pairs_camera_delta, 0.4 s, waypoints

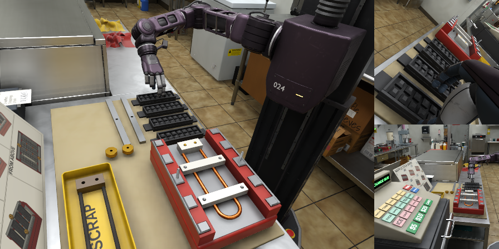R -103 -119 867, -5 87 49, 44 46 -77, 51, tips 13 7 104, 20 71 105, 6 71 105, -9 33 56, -18 32 50. Base. Camera 484, 11 -79 -60

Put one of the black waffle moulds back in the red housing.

position x=-3 y=+20 z=+15 grip=-1 thumb thumb_x=+0 thumb_y=+0 thumb_z=+0 index index_x=+0 index_y=+0 index_z=+0 middle middle_x=+0 middle_y=+0 middle_z=+0 ring ring_x=+0 ring_y=+0 ring_z=+0 little little_x=+0 little_y=+0 little_z=+0 | base forward=+0 left=+0 turn_left=+0.0
